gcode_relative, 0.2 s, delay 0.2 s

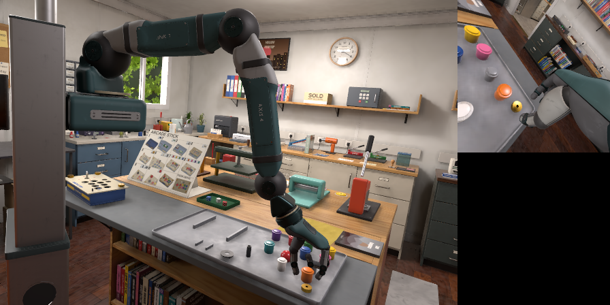R 437 -413 63, 0 0 -100, 66 -76 -1, 22, tips 15 21 124, 15 73 125, 6 44 75. Base. Camera -138 -836 452, 58 80 -16, 82 -57 9

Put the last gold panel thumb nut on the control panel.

G91 G1 X5.5 Y1.3 Z-3.1 A-2.4 B2.1 C4.9 S22.3
